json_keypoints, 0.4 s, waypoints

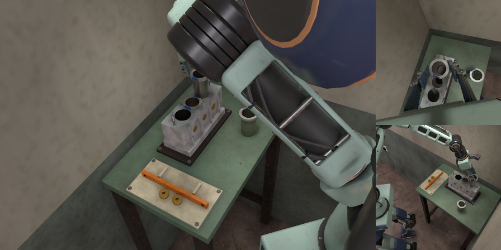R 639 142 1022, 48 -12 -87, -27 -96 -2, 58. Base. Camera -188 311 1643, 70 -9 -71, -23 -97 -10
{"arm": {"points": [581.0, 155.7, 1125.9, 649.0, 179.4, 1022.3, 628.3, 104.0, 1021.0]}, "base": [0.0, 0.0, 0.000]}

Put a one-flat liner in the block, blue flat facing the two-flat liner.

{"arm": {"points": [581.0, 155.6, 1091.7, 646.9, 172.4, 987.7, 629.8, 110.2, 986.8]}}
